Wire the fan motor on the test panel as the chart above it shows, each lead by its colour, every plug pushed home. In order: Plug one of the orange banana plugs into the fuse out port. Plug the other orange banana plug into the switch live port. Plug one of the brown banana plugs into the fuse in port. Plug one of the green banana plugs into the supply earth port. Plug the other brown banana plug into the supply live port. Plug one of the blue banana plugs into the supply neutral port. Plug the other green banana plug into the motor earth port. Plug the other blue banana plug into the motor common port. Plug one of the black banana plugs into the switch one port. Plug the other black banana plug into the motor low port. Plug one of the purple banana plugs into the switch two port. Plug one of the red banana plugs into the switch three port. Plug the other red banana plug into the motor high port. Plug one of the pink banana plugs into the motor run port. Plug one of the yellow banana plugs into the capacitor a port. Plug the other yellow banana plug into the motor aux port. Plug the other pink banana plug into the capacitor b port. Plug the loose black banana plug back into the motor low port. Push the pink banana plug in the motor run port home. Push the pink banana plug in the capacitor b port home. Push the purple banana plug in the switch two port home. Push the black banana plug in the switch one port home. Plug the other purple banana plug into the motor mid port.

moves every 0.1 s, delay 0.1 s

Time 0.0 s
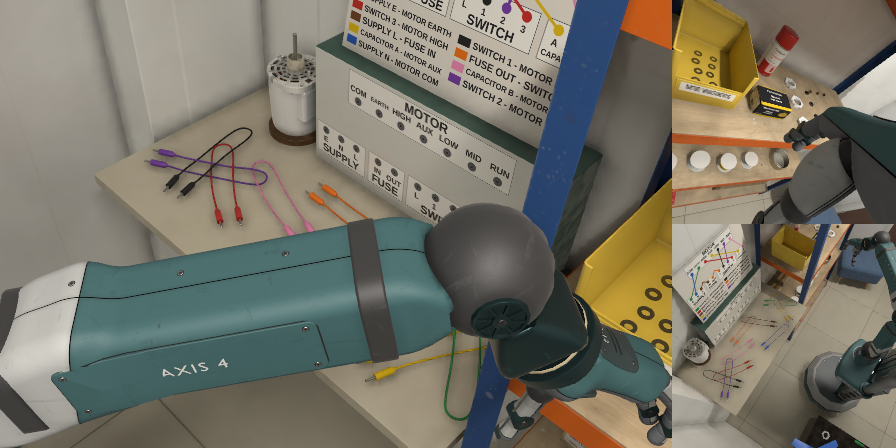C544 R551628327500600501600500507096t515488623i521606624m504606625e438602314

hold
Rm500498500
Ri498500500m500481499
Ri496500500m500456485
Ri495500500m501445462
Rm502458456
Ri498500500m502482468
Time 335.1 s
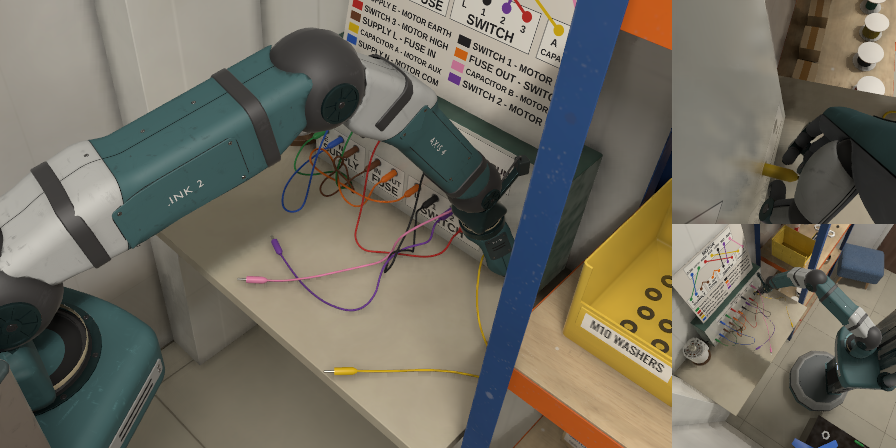C544 R567711457505568573545564438010t518529607i518564608m506544571e496596401

R498487485500502500500m500500502
R490480474500503500500m500500502
R480479465499500499500
R471484465495486494500
R466492469490471489500
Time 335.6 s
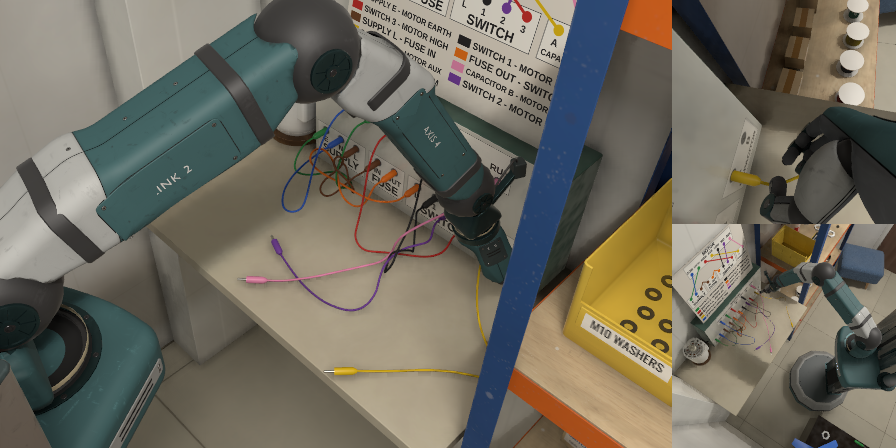C544 R560703444504569572550561439008t518530607i518564608m506543574e493581394

R467498475487461486500
R470500481485459484500
R473500484484458484500
R473500484483458483500
R473500484482458483500
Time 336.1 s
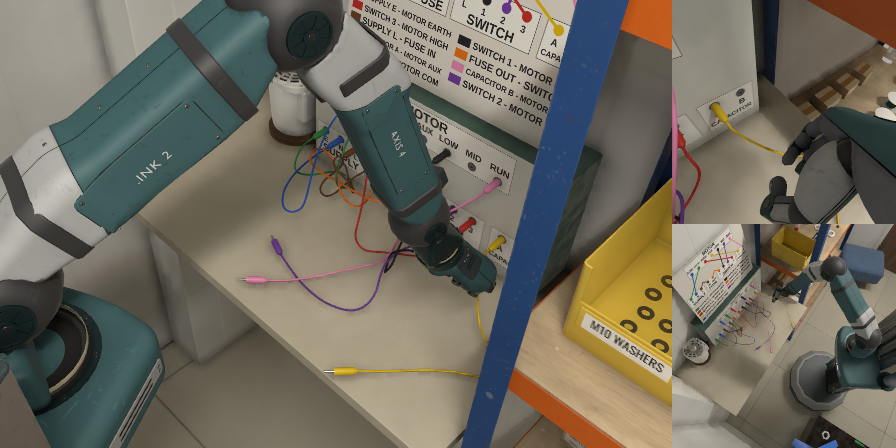C544 R544703432483588545594528482008t518530607i518564608m506543574e490572390

R472501484481458482500
R473501485480459482500
R473500485480459482500
R472500485479459481500
R471502485478459480500
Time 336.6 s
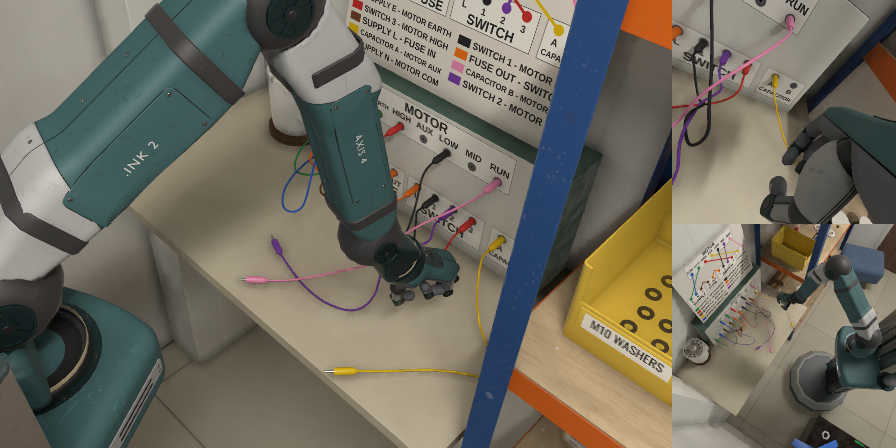C544 R530703421498600502587500548008t518530607i518564608m506543574e486567389

R468509484479461480500
R466517482481466482500
R470526483487478488500
R476531486494490495500
R483528489498497499500
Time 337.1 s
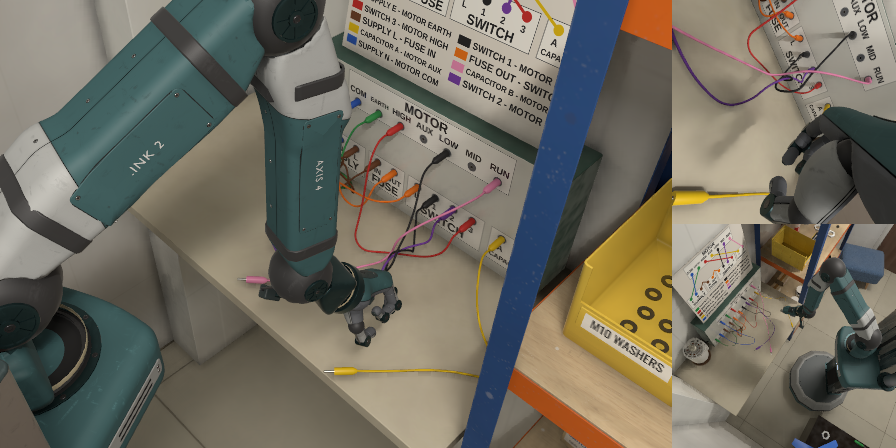C544 R517713411529594482554499584008t518530607i518564608m506543574e489574394

R488520492
R494510496
R498504499
hold
hold
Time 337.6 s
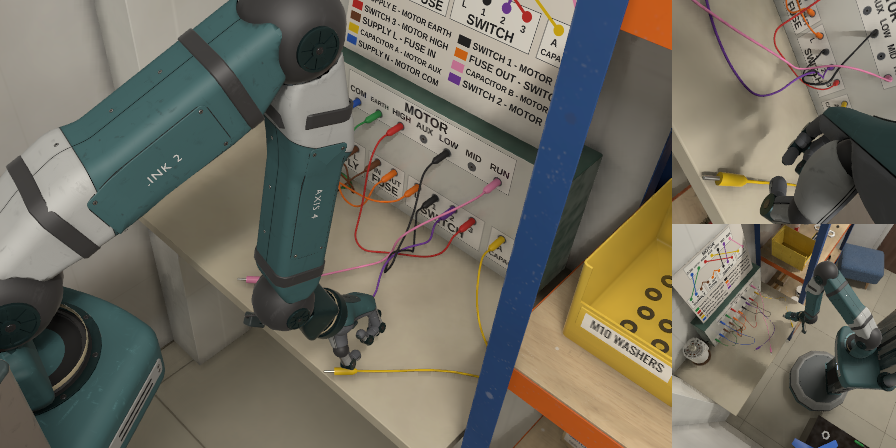C544 R514718409529594482554500584008t518530607i518564608m506543574e491580396

R496501499496495499500t500497500i500503500
R493503498492489497500
R489506497487482495500
R486510496485478494500
R488516497488482496500
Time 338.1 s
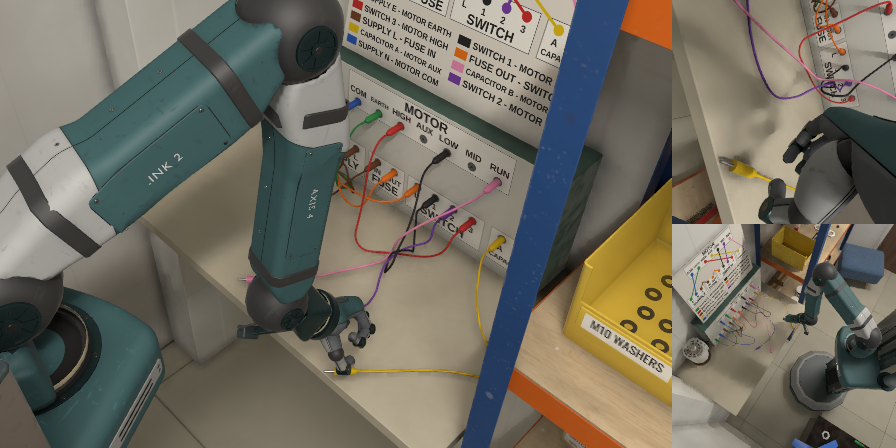C544 R510721408540588475533511594013t518528607i518566608m506544574e491581398

R493520498492489497500
R497519499496495499500
R499514500499498500500
R502507505500499500500
R504502510501499499500
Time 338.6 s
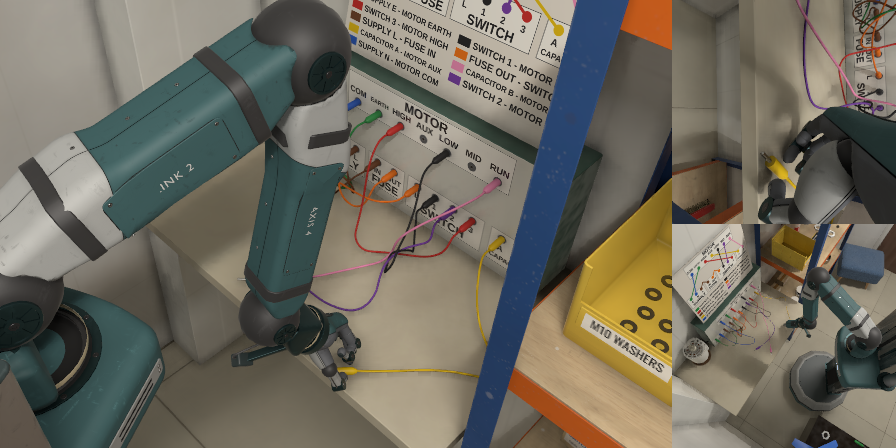C544 R508728408545585473523518596012t518527607i518566608m506544574e493589401

R504502511505502498500
R503503510509506497500
R503503507511508497500
R503503505511507497500
R501503503507504498500i499501501
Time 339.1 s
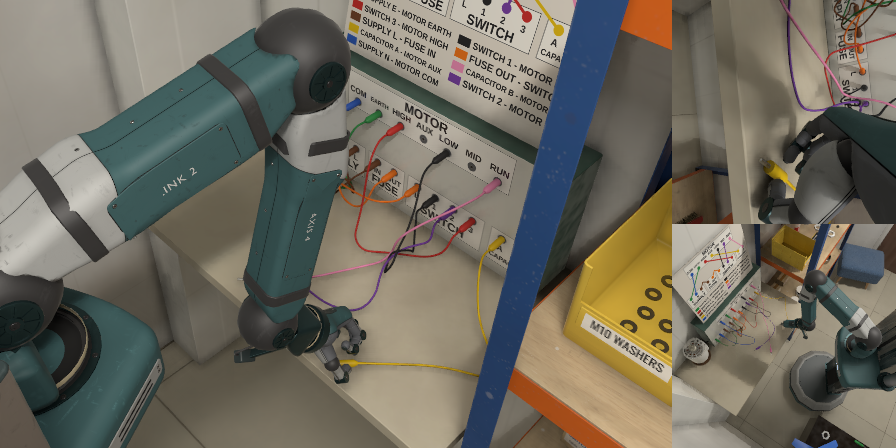C544 R510729412547587482532503595012t518527607i518565607m506544574e493594404

hold
hold
Ri499502501
hold
R499501500
R498500500
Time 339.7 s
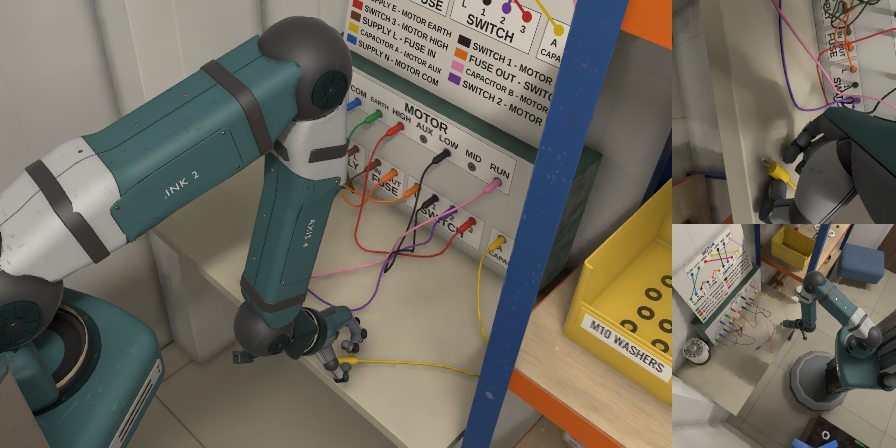C544 R510729413547587484533500594012t517527606i517566607m506544574e493595404

R498501500i499502501
R499502500
hold
hold
Rt500505500i500495500
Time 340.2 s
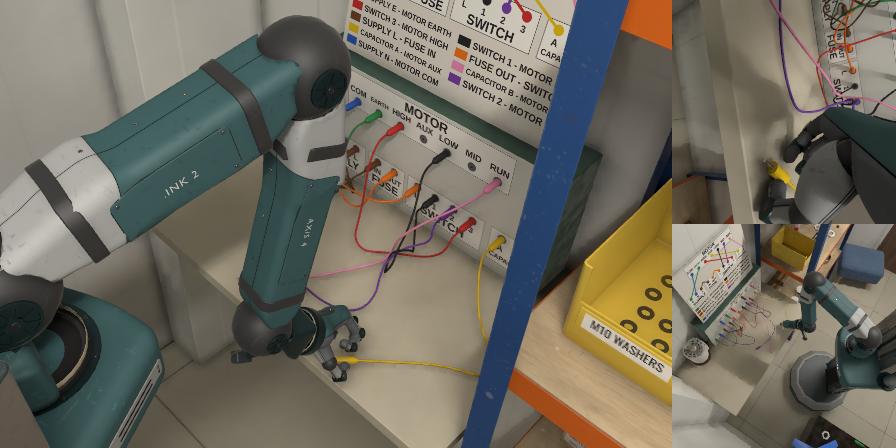C544 R510729413547587484533500595013t517527606i517567608m506544574e493595404

hold
hold
Ri500495500
hold
Rt500497500i500496500
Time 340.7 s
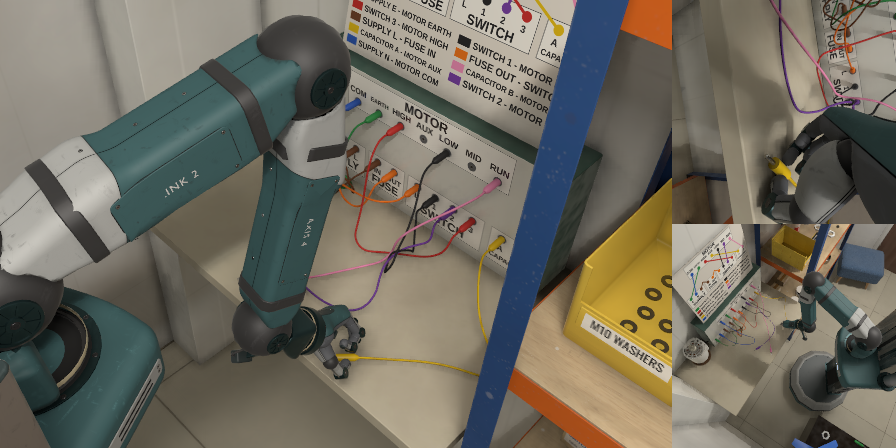C544 R510729413547587484533500595005t517532606i518561607m506544574e493595404

Rt500496500i500496501
Ri500496501
Ri500496501
Ri500496500
Ri500496500
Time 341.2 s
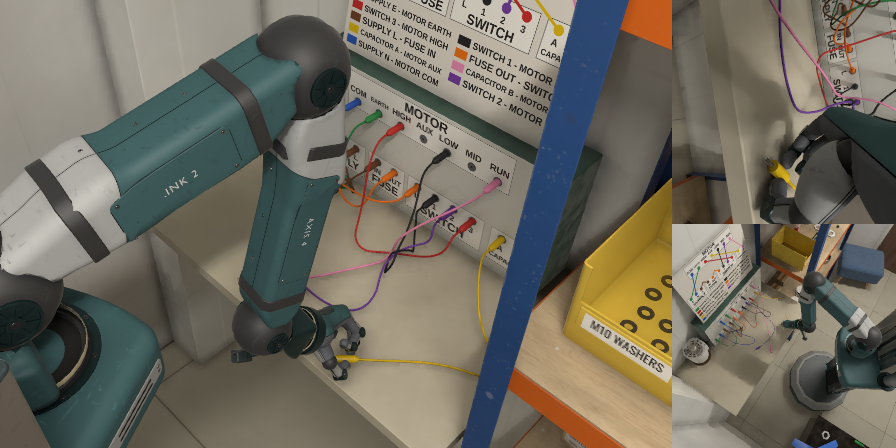C544 R510729414547587484533500595006t517529606i519556607m506544574e493595404

Ri500496500
Ri500501501
Rt501503499i500499500m500500499
Rt501505499i501498499m500500497
Rt501506498i501496498
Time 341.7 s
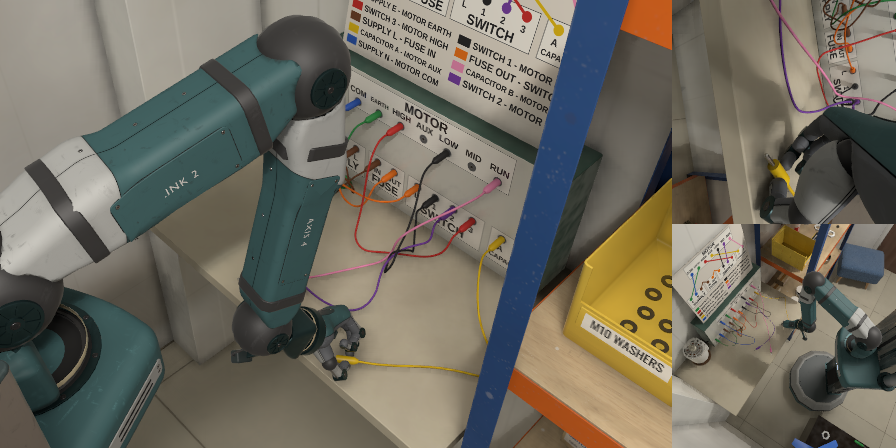C544 R510729413547587484533500595004t518531606i519555607m506544573e493595404

Rm500500497
Rt500504499i501494498m500500497
R500502499501503503500m500500497
R500502499503509509500m500500497
R501503499506515513500m500500497
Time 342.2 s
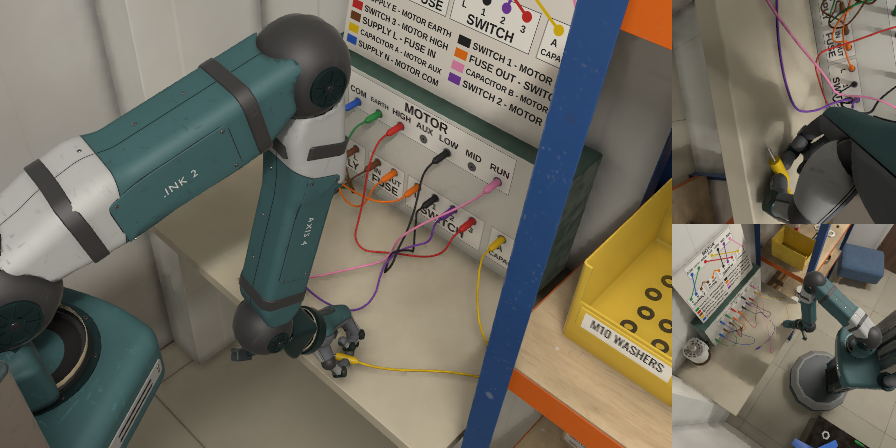C544 R509729413542589484538500593001t518533607i519555608m506544568e493594404

R501503499508519515500
R501503498509521515500m500500497
R501503498510522515500
R501503498511523513500
R500502498512523512500m500501498
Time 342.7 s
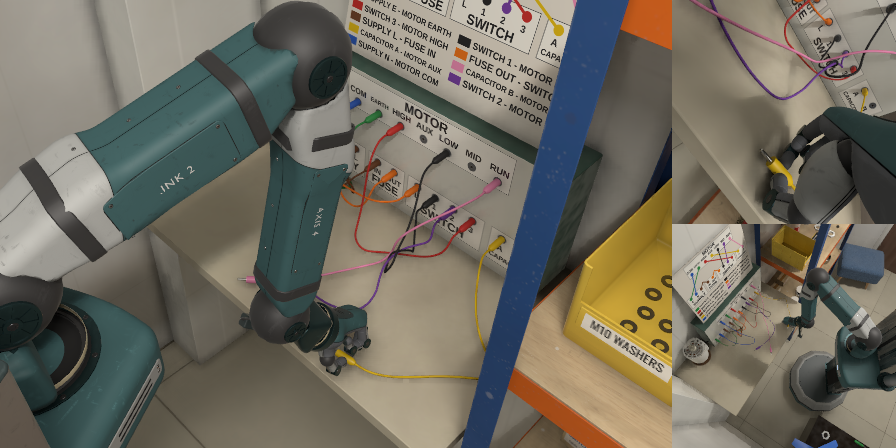C544 R508730413510599492571499570001t518534606i520555608m506544564e493590401

R500502498512523511500
R500502498513523510500
R500502498514523509500
R500502498515523508500
R500502498516523506500
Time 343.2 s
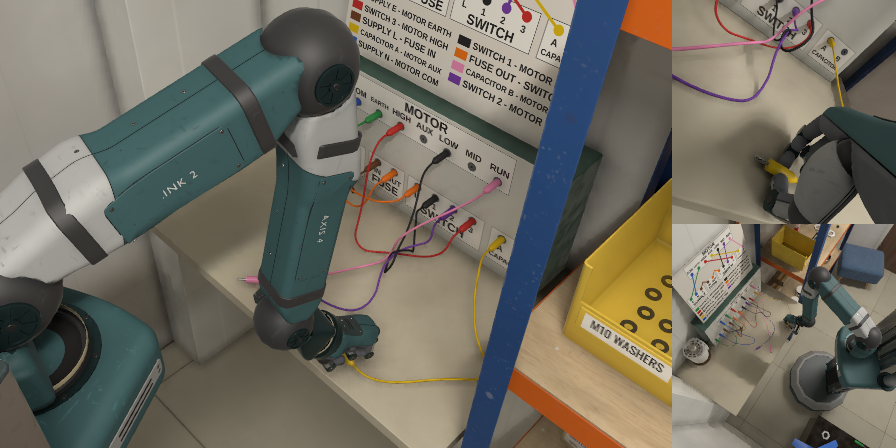C544 R508730414495599513592500540001t518534606i520555608m506545563e495591399

R499502498517522505500
R499502498517521504500
R499502499518520503500
R499502499519519502500
R500502499518516501500
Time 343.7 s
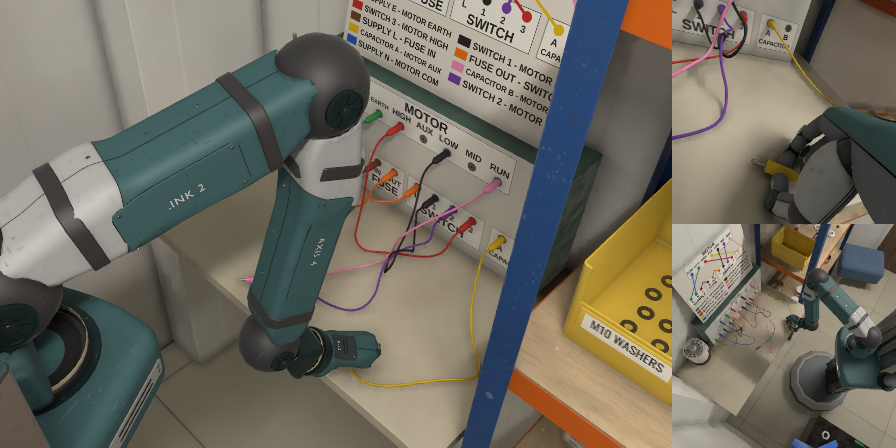C544 R507730415500588547600500501001t518534606i520555608m506545563e498599399

R500502499513511500500
R500502499507506500500
hold
hold
hold
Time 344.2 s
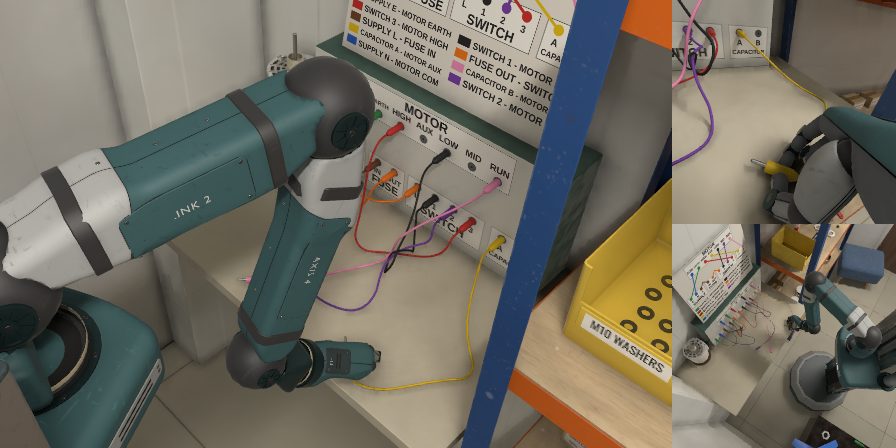C544 R508730415503584554600500494001t518534606i520555608m506545563e499603399

hold
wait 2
R500500500
Rt499501499i500493496
hold
hold
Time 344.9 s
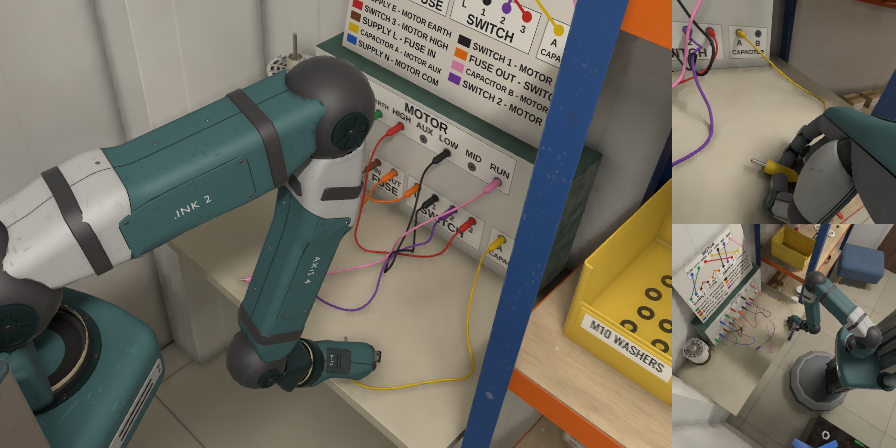C544 R508730415503584554600500494001t518533606i519555608m506545563e499603399

R500500500
hold
hold
hold
Rt500501500i501494497
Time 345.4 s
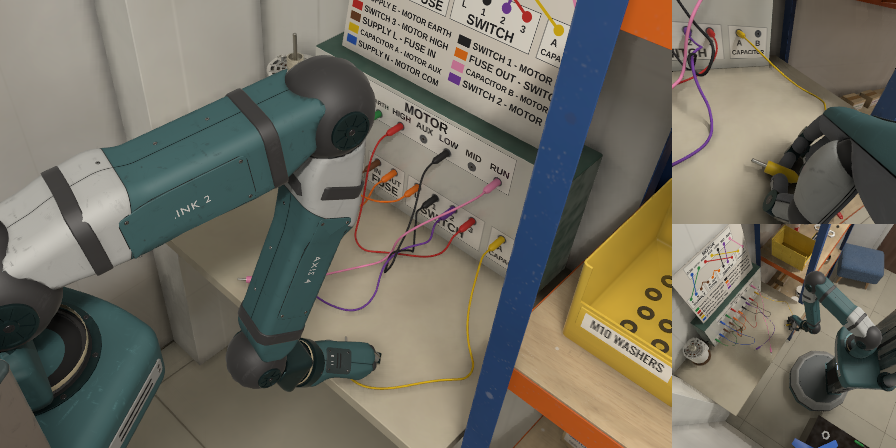C544 R508730415503584554600500494002t518533607i519555608m506545563e499603399

Ri501498499
Rt500499500i500501500
Rt500497501i500503500
Rt500495501i499504500
Rt499495499i499504499
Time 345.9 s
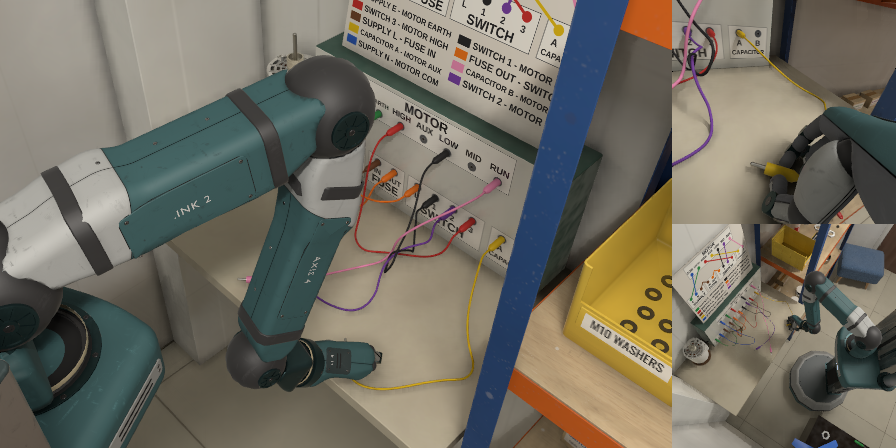C544 R508730415503584554600500494005t518531607i519558608m506545563e499603399

hold
hold
Rt500498500
R500500498
R499500496500501499500
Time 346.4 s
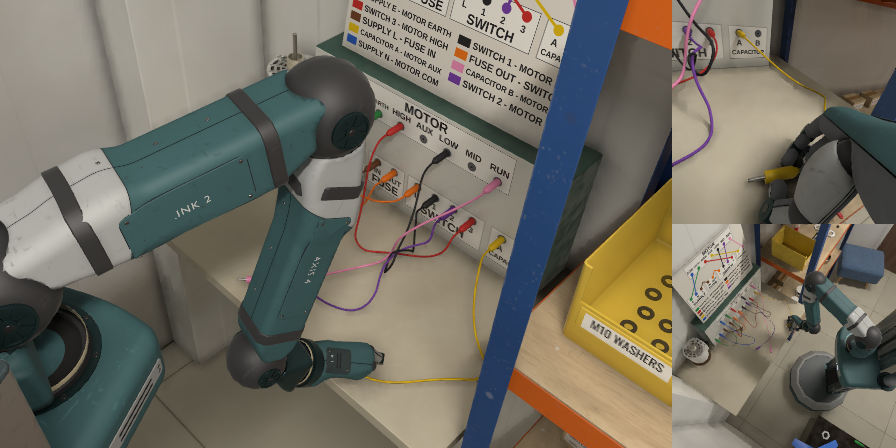C544 R508730414504584554600500493011t517526606i518561607m506545563e499603399

R499500496t500501500i500502500m500499511
Rt500502500i500500499
R500501499t500503499i500499499m500500505
R500503500t500503499m500500497
R500503500i501496499m500500497
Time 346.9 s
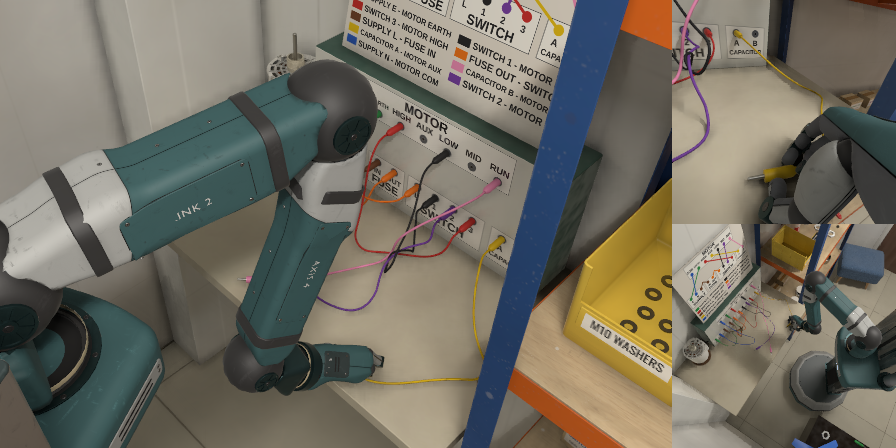C544 R507730413504584554600500493008t518529605i518561606m506544569e499604398

Rm500500497
Rt499501500i500497500m500500497
hold
Rt499501501i500499501m500501498
Ri500499501m500501500
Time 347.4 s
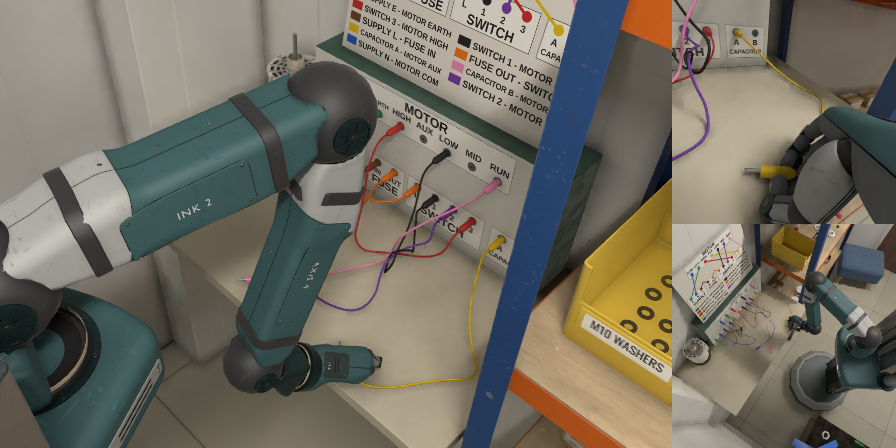C544 R507730413504584554600500493005t519531605i519557606m506544566e499604398

Rt499504499i500496499
Rt499508498i501493497m500500499
Rt500507497m500500498
Rt500508497i502491497
R501498500t500508497m500501498
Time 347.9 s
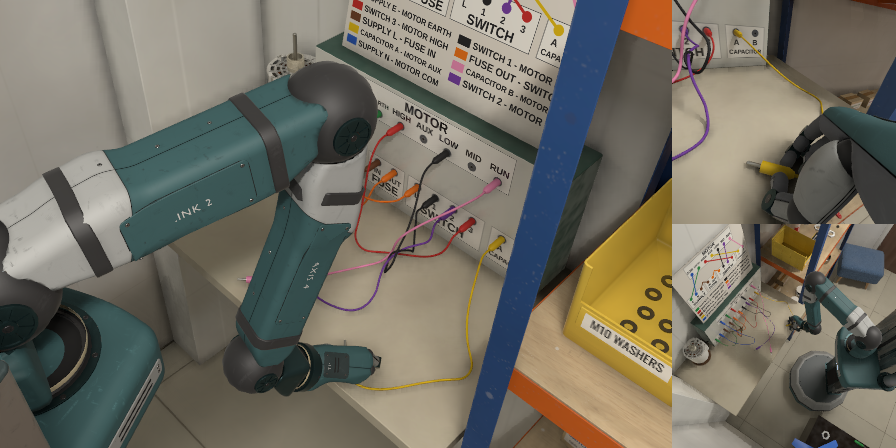C544 R507730413504584554600500493001t519534605i519556606m507544564e499604398

R502494501
R501490501t499507496
R500488500t499504498i499495497m500500499
R500487500t499502498i499496497
R500489500
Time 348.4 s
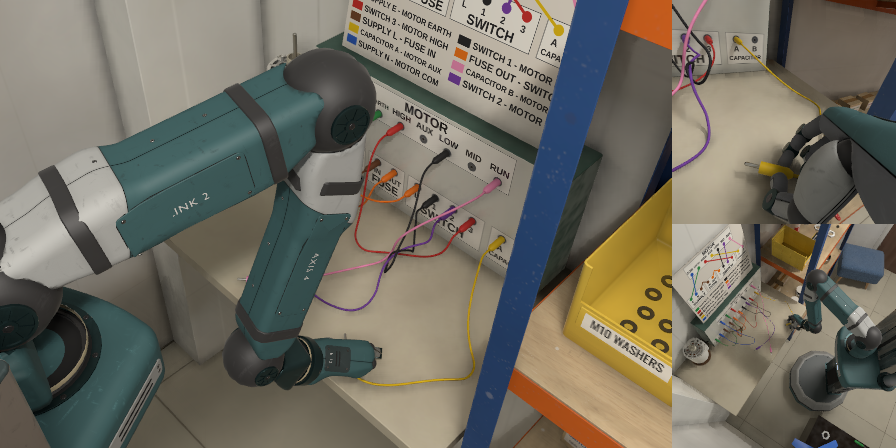C544 R508725413504584554600499493002t518534606i519556608m507545563e499599398

R500493500
Rt500502498
hold
hold
hold
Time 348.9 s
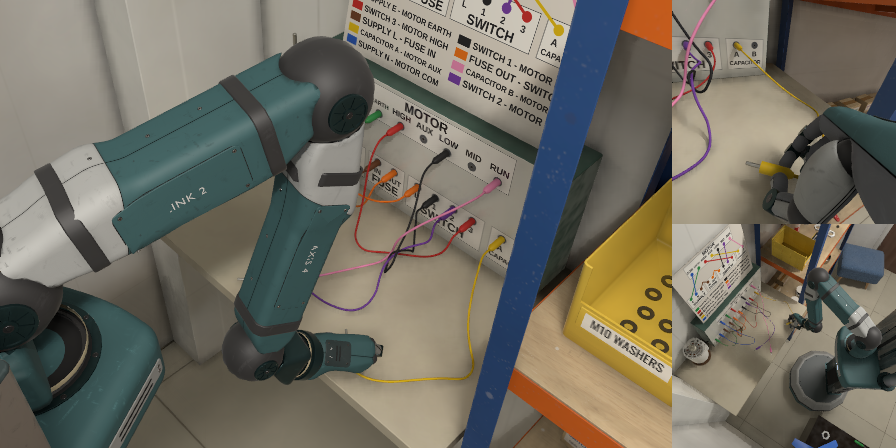C544 R508724413504584554600499493002t518534606i519556607m507545562e498597397

hold
R500500501500500501500
hold
hold
hold
R500491500t500503498i501495498
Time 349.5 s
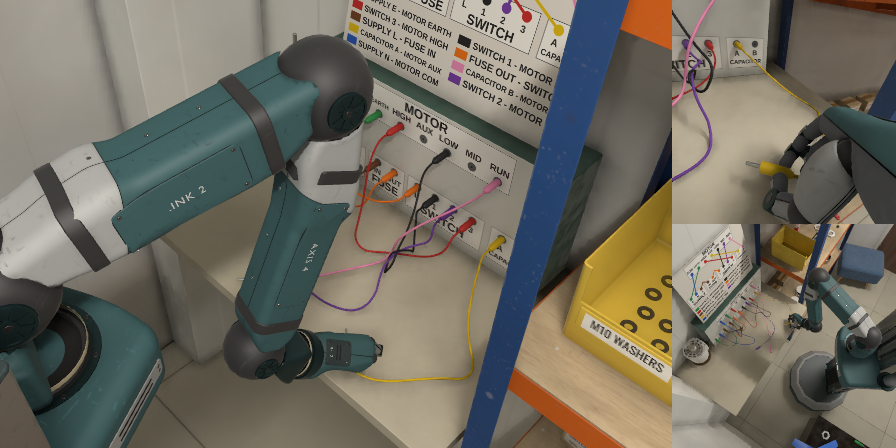C544 R508723414504584554600500493002t518534606i519556607m507545562e498596397

R500481500t500506496i501492496m500500501
R500469502501501501500
R501460505502501502500t501508496i502490496
R503454513504503505500
R504454522506505510500
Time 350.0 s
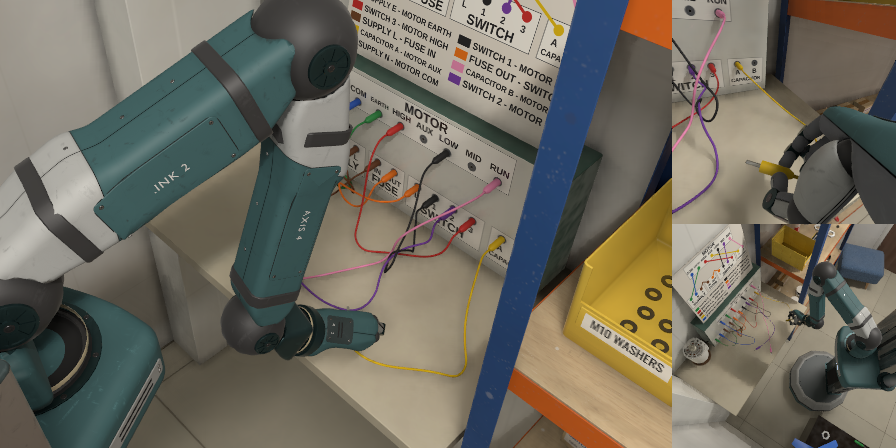C544 R508707416502582557599504490002t519534606i521556609m507545563e491577394

R505459532508509515500t500509495i500489493m500500499
R506466539510512518500t500511494i499488492
R506475544510514520500t501513492i501486490
R506481546509516521500t502515491i503485490
R506485547507517521500t502517490i503484488
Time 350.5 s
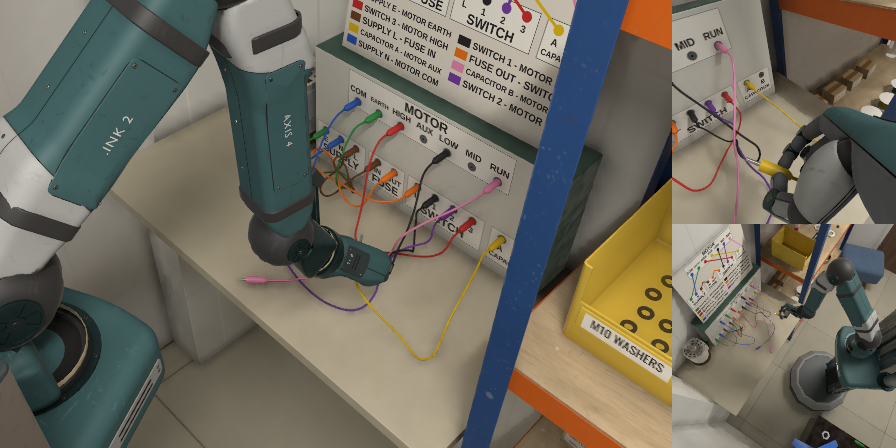C544 R511691436491571570589538473001t519534606i519555608m507545562e474558393

R505486547506518521500t502518489i504483487
R506487547505519520500
R507487547503520519500
R511490549502520518500
R516493550501519515500
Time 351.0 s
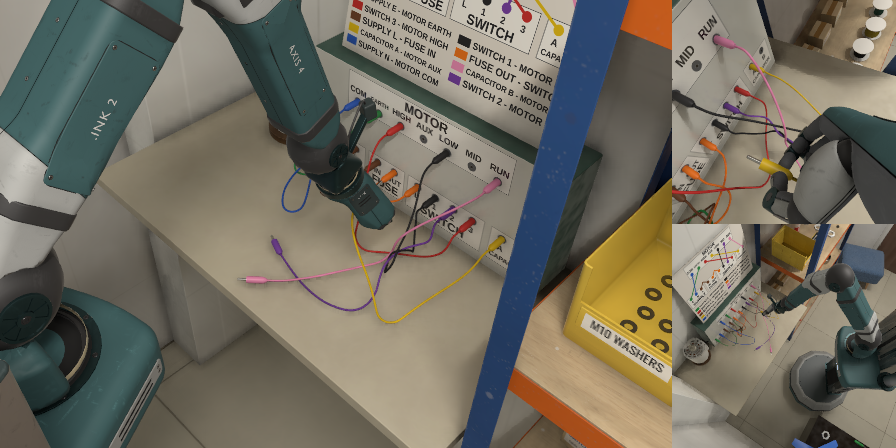C544 R514684461494563578556567451000t519535606i519555608m507545562e468558399

R522497547500515511500
R525500542500511507500
R525503533500506504500
R523504525
R517503517
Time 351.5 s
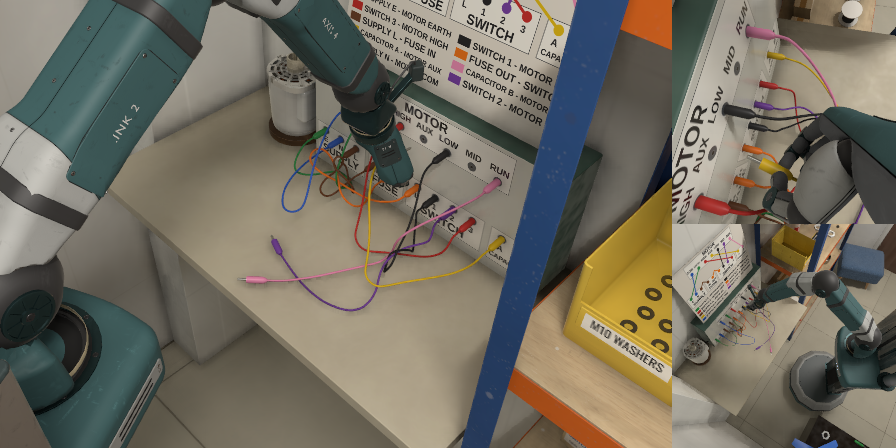C544 R527684482499563578538572442000t519535606i519555608m507545562e472569408

R512502510
R506501505t501516491i504484488
Rt501512494i503487491m500500499
Rt500508496i502491494
Rt500507496
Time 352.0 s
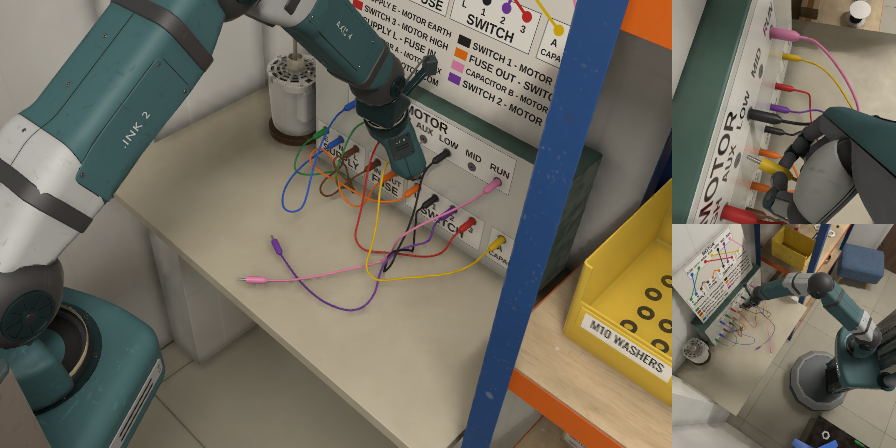C544 R529685485499563578539572442001t519534606i519555608m507545562e473572409

hold
Rm500500501
hold
R501499499
hold
Rt500509496i502490495
hold
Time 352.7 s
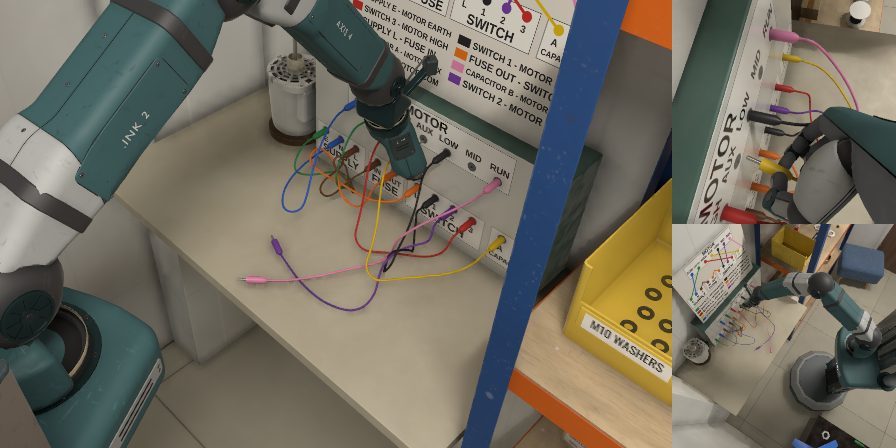C544 R529684484500563578539572442001t519534606i519555608m507545562e473572409

hold
hold
R500500500
R500500500500500500500
R500500500499499500500
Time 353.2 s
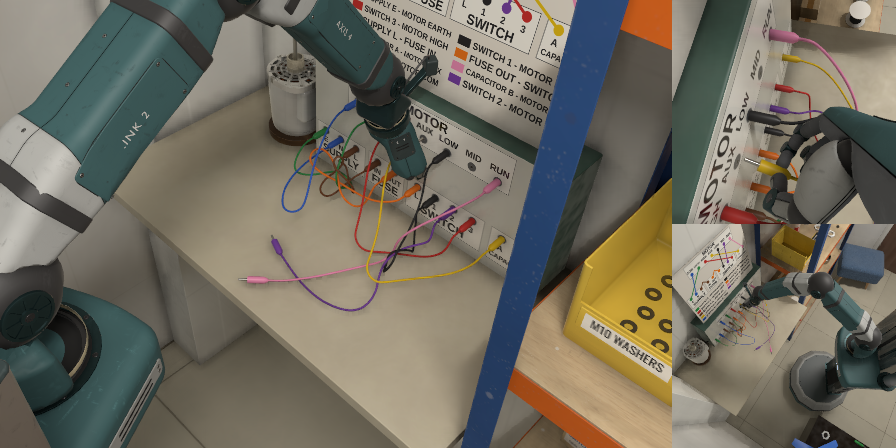C544 R529684484500562578539572442001t518534607i521555609m507545562e473572409

R500501501496497502500
R500502502494495503500
R501502503494494503500
R501502502495495502500t500510495i499490494
R502500502497497501500t500511494i499489493
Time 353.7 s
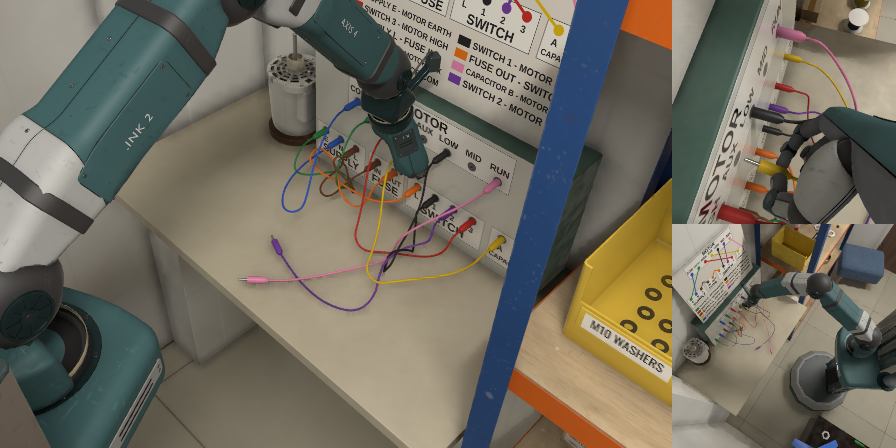C544 R529685485492568573540569440001t518534607i521555609m507545562e475575411

R503500503i501489493
R503500504i501490494
R504500503t502512494i499488493
R504499502t501510495i501490494
R505497501
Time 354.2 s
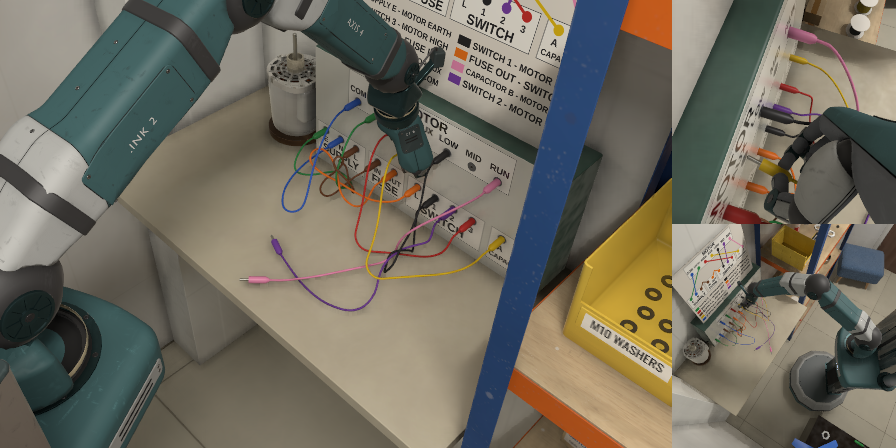C544 R531686486490569571541568439001t517534607i519555609m507545562e475576411

Rt502512494i503488492
Rt502514493i503486491
Rt503516491i504484489
Rt503517490i504483488
R500499500t503520488i504480486
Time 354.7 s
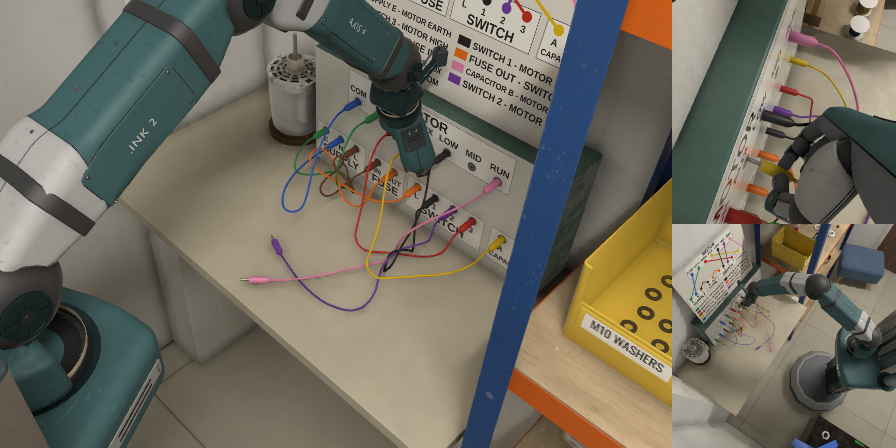C544 R531685486491570571541568439001t517534606i519555609m507545562e476576411

R496499495
R492499492
Rt503518490i504482487
R497500498t502514493i503486490m500500499
Rt501510495i502489493
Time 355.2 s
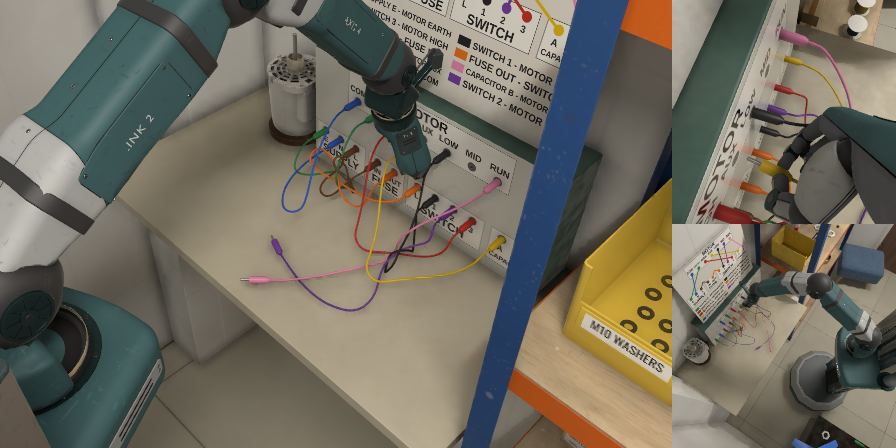C544 R529685484491569572541568439000t517535607i518555610m507545562e475574410

R500500500
hold
hold
R501499502501495497500
R503499505502490494500
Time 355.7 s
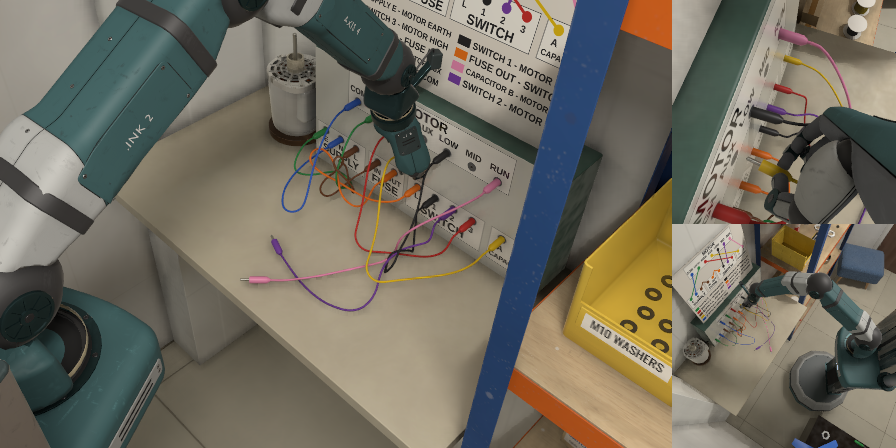C544 R529685484490569571542568440000t517534607i519555610m507545562e474574410

R503499505502492495500
R503500504
R503500503
R504500503t502512494i502487492m500500501
R503500503t502514492i503486490
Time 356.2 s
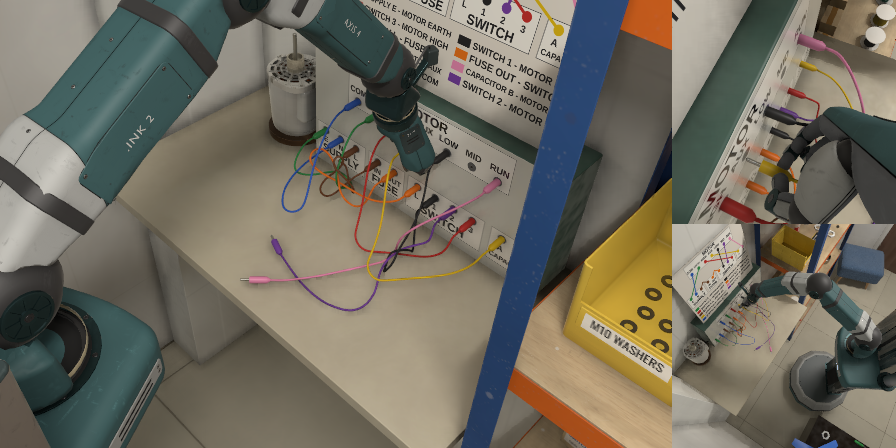C544 R530684486488568572550567445000t517534607i519555610m507545562e475575410

R503500503t502516491i503484488
R503500502t503518490i504482487
R504500501t503520488i504481485
R504501501i505480485
R505501502
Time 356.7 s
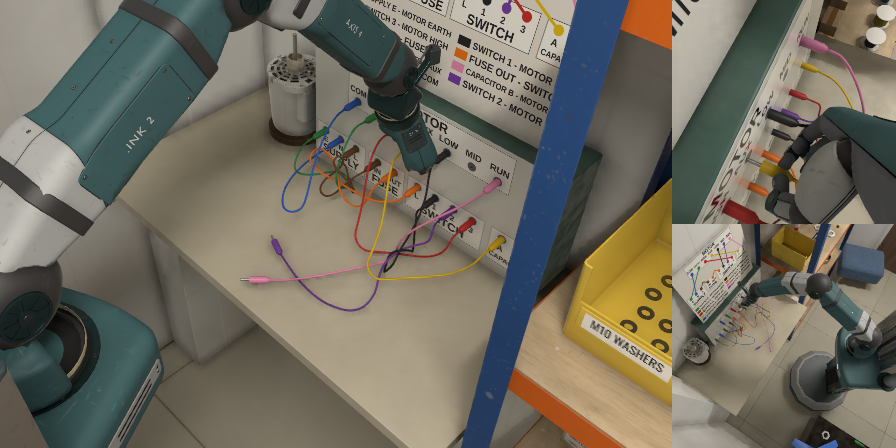C544 R531684486488568572550567445000t516535607i519555610m507545562e475575410

hold
hold
hold
hold
R502500501
